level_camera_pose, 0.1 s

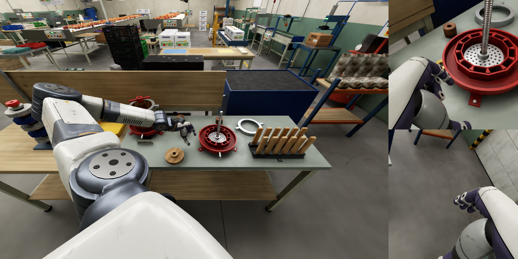R 612 99 -122, 0 100 0, 76 0 65, 96, tips 15 -12 123, 21 106 124, 4 106 125, -13 107 122, -28 104 102. L -14 545 522, 43 88 -20, -42 0 -91, 43, tips 15 -7 124, 15 -86 126, 6 -44 74, -10 -40 66, -22 -39 59. Head 50 43. Camera 648, 0 68 74, 100 0 0
R653525220500600500576500565096t500500500i500500500m500500500r500500500l500500500 L496636380543588480458500409043t500500500i500500500m500500500r500500500l500500500 E500500

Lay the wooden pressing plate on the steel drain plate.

L488637376542588478455500411043i500499500
